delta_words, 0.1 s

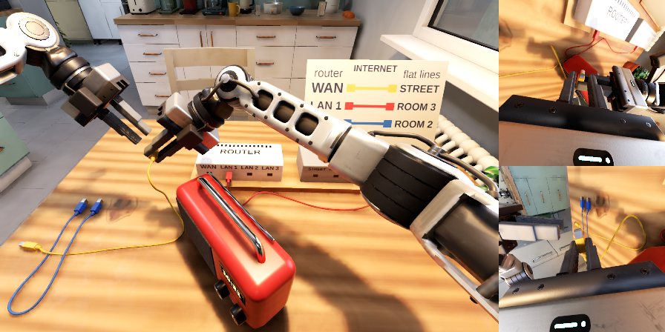R -187 281 367, -80 59 -10, 57 80 19, 14. L -221 254 397, 61 79 -9, 79 -60 9, 22. Base. Camera 1224, 0 65 76, 100 0 0

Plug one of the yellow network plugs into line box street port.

R right 31 up 5 away 4 tipnear 1 cw 2 tipright 9 close 14 L left 18 up 24 away 3 tipaway 0 B500500500
